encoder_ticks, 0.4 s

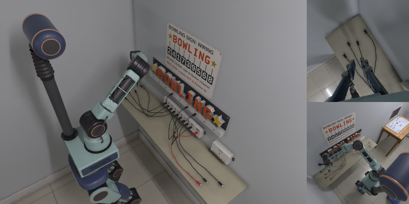R joints -3 52 54 88 -44 53 -7, 486 378 144, 5 17 -98, 96 -29 0, 22. Torso joints 375. Base. Camera -145 -784 1205, 41 60 -68, 83 -56 1
2018,2641,2662,3054,1549,2655,1971,22,375,0,0,2048

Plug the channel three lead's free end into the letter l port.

1887,2773,2632,2923,1490,2660,1908,22,375,0,0,2048
